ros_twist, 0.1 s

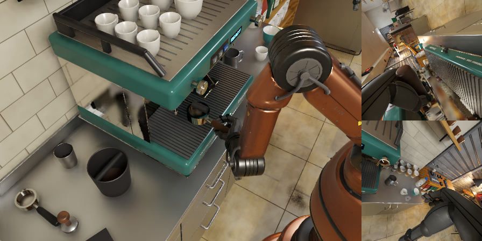R 475 35 559, 0 0 -100, 100 0 0, 81, tips 13 -10 103, 18 89 104, 3 90 105, -11 90 102. L 293 464 287, 72 53 -45, -59 81 0, 8, tips 15 -28 104, 18 -44 104, 4 -54 105, -11 -48 102. Camera -257 685 1020, 63 -12 -77, -21 -98 -2

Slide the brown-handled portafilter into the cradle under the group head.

right_twist: {linear: {x: 0.000, y: 0.000, z: 0.000}, angular: {x: 0.00, y: 0.00, z: 0.00}}
right_gripper: {position: 0.081}
right_thumb: {thumb_x: 0.000, thumb_y: 0.000, thumb_z: 0.000}
right_index: {index_x: 0.000, index_y: 0.000, index_z: 0.000}
right_middle: {middle_x: 0.000, middle_y: 0.000, middle_z: 0.000}
right_ring: {ring_x: 0.000, ring_y: 0.000, ring_z: 0.000}
left_twist: {linear: {x: 0.158, y: -0.126, z: 0.050}, angular: {x: -0.01, y: 0.00, z: 0.10}}
left_gripper: {position: 0.000}
left_thumb: {thumb_x: 0.000, thumb_y: 0.000, thumb_z: 0.000}
left_index: {index_x: 0.000, index_y: 0.000, index_z: 0.000}
left_middle: {middle_x: 0.000, middle_y: 0.000, middle_z: 0.000}
left_ring: {ring_x: 0.000, ring_y: 0.000, ring_z: 0.000}
